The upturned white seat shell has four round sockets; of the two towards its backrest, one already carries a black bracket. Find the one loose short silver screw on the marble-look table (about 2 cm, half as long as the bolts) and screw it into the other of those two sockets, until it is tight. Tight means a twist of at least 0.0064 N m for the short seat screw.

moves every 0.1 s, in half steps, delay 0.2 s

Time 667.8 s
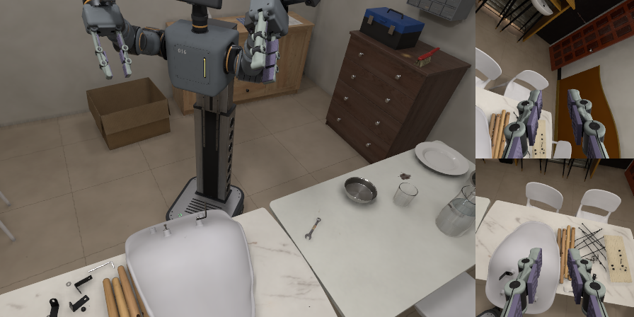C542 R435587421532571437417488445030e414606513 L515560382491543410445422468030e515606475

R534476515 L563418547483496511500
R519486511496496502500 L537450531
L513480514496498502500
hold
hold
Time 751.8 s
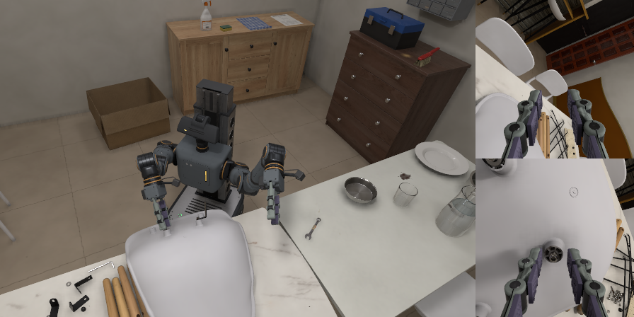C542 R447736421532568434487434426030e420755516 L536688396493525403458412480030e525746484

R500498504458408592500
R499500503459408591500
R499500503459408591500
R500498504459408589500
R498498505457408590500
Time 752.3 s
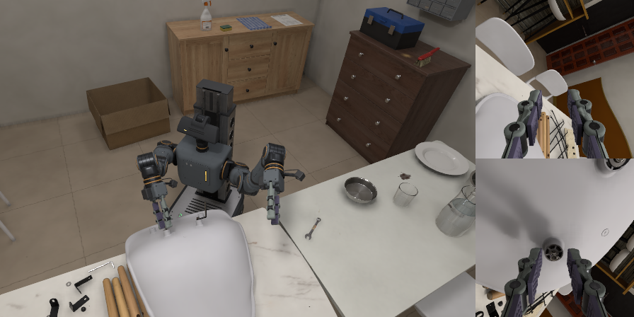C542 R447736421532568434574439473030e420755516 L536688396493525403458412480030e525746484

R497498504457408590500
R499498503458408592500
R499498503458408592500
R500498504458408592500
R499500503459408589500
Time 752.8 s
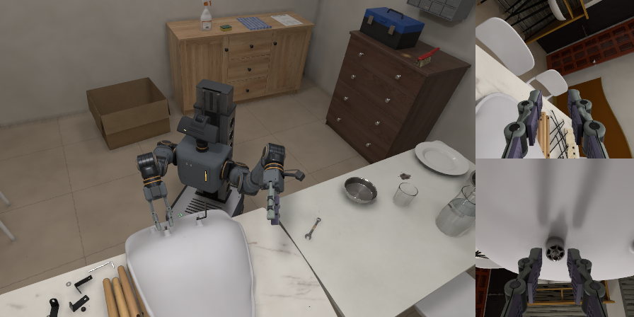C542 R447736421532568434585510552030e420755516 L536688396493525403458412480030e525746484

R499500503459408589500
R499498503457408590500
R499496503457408590500
R499498503458408592500
R500498504458408592500
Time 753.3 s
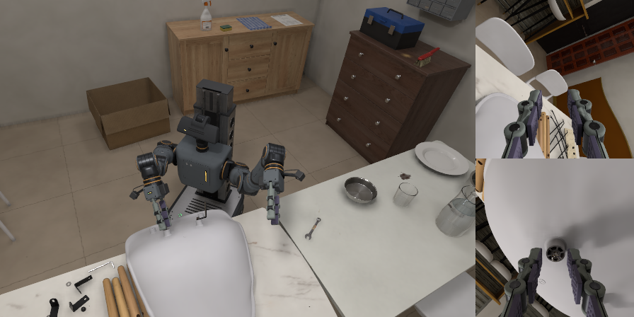C542 R447736421532568434518564575030e420755516 L536688396493525403458412480030e525746484

R498498505457408590500
R499498503457408590500
R499500503457408590500
R499498503461412585500
R499498503473438560500
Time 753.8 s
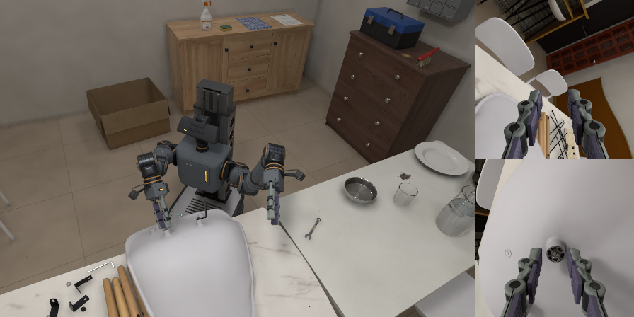C542 R447736421532568434429564531030e420755516 L536688396493525403458412480030e525746484

R497498504486468531500
hold
hold
hold
R500498504499500498478
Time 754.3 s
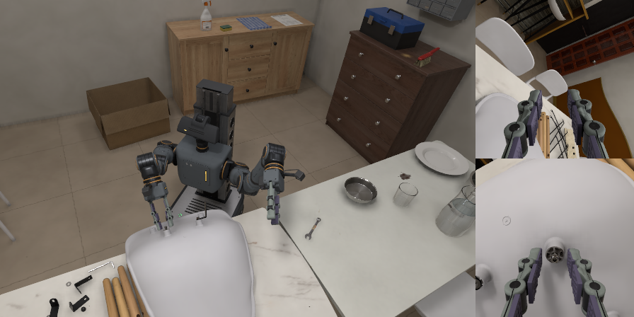C542 R447736421532568434406531486030e420754516 L536688396493525403458412480030e525746484

hold
R500498504
hold
hold
hold
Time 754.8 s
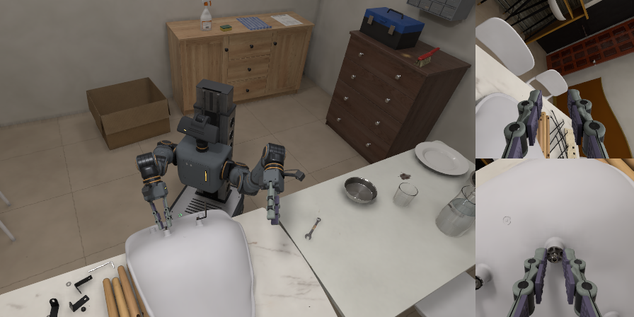C542 R447736421533568434406532486009e420755516 L536688396493525403458412480030e525746484

R500498504503506496500
R500498504515532471500
R499498503527562440500
R499498503537582420500
R499498503540590412500
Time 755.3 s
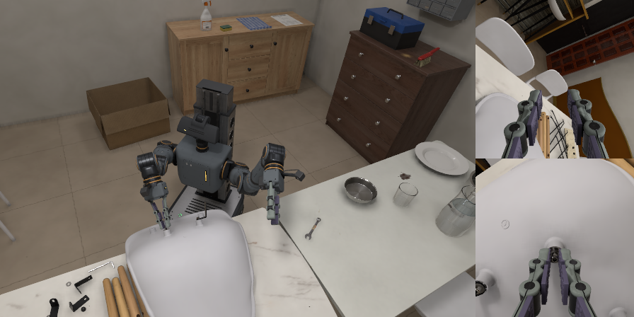C542 R447736421532568434411546504009e420754516 L536688396493525403458412480030e525746484

R502498504541592409500
R502498504541592409500
R502498504541592409500
R501498502542592408500
R501496502542592408500
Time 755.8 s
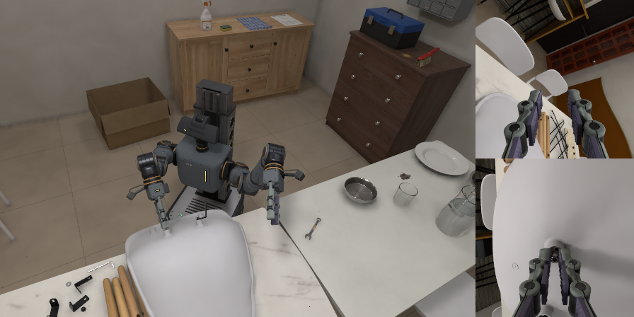C542 R446736421532568434472573562009e420755516 L536688396493525403458412480030e525746484

R501496502541592409500
R501496502541592409500
R501496502541592409500
R501496502541592409500
R501496502541592409500
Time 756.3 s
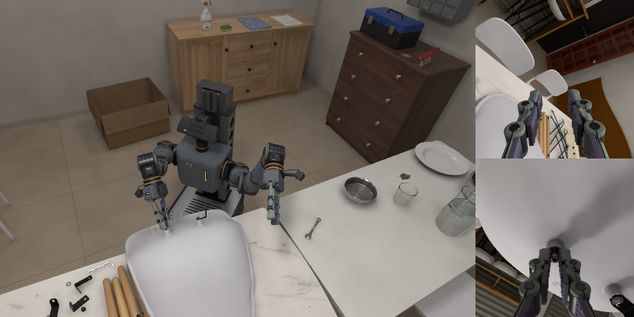C542 R446736422532569435570530565009e420755516 L536688396493525403458412480030e525746484

R500496500541594409500
R500496500541594409500
R500496500541594409500
R500496500541592409500
R498496501541592409500
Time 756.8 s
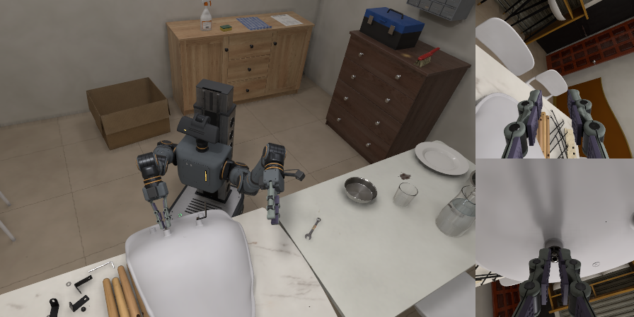C542 R447736422532569435593465508009e421754516 L536687396493525403458412480030e525746484

R498498501541592409500
R498498501541594409500
R498498501541594409500
R498498501541594409500
R498498501541594409500
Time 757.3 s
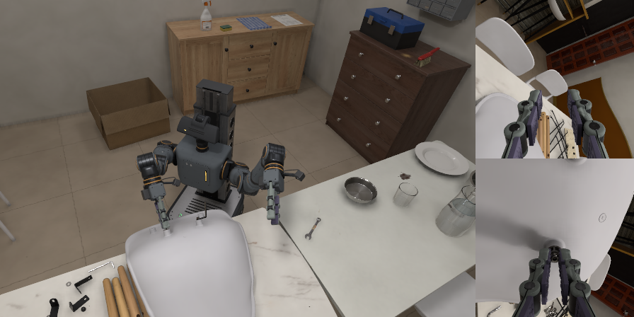C542 R447736421532569435533427440009e420754516 L536688396493525403458412480030e525746484

R498498501541592409500
R498498501541592409500
R499498503541592409500
R499498503539588415500
R499498503527562440500
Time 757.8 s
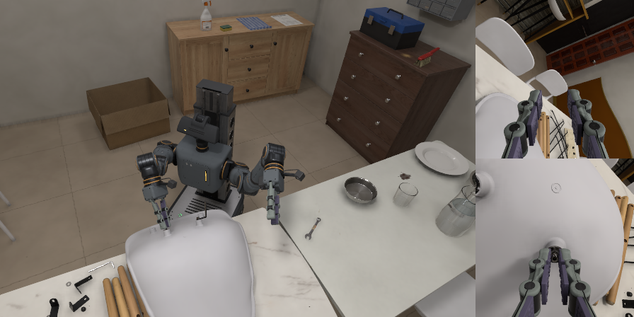C542 R447736421532568435441460429009e420754516 L536688396493525403458412480030e525746484

R499498503514532469500
hold
hold
hold
R498498501500500500507
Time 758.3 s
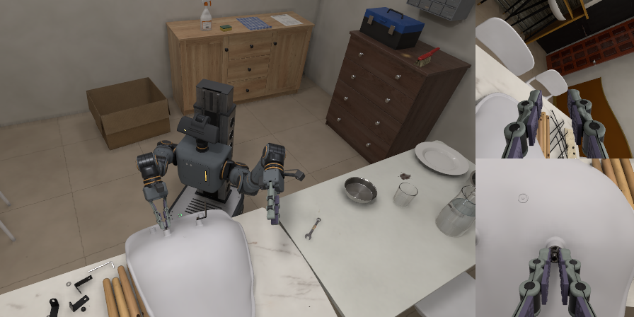C542 R447736421532568434413495452009e420755516 L536688396493525403458412480030e525746484

hold
hold
R499498503
R500498504495496504514
R500498504483470530500
R499500503471440560500
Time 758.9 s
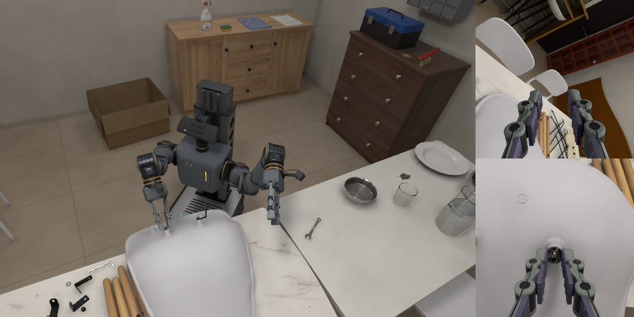C542 R447736421532568434413495452016e420754516 L536688396493525403458412480030e525746484

R499498503463418580500
R500496504460410588500
R500498504459408589500
R499498503457408590500
R499500503457406590500
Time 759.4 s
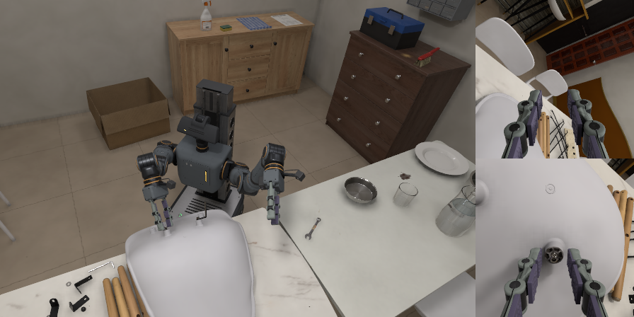C542 R447736421532568434451453427030e420754516 L536688396493525403458412480030e525746484

R499500503458406592500
R497498504458408592500
R498498505457408590500
R498498505457408590500
R499500503457408590500
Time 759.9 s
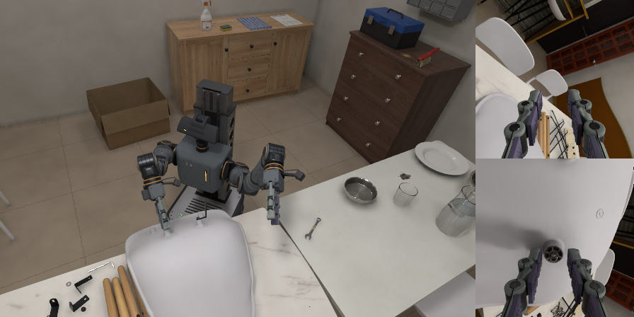C542 R447736421532568434544428447030e420754516 L536688396493525403458412480030e525746484

R499498503458408592500
R499498503458408592500
R500498504458408592500
R499498503459408589500
R499498503459408589500
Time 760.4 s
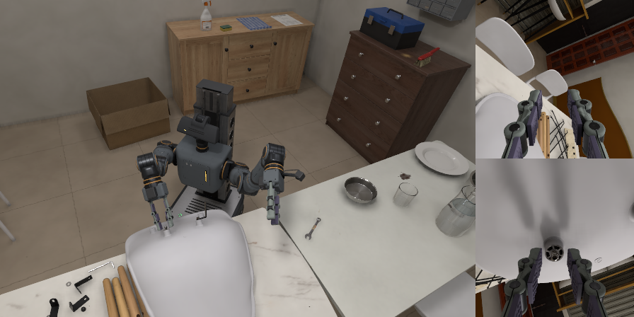C542 R447736421532568434595473518030e420755516 L536688396493525403458412480030e525746484

R499498503457408590500
R498498505457408590500
R500500504458408592500
R499498503458408592500
R499498503457408590500
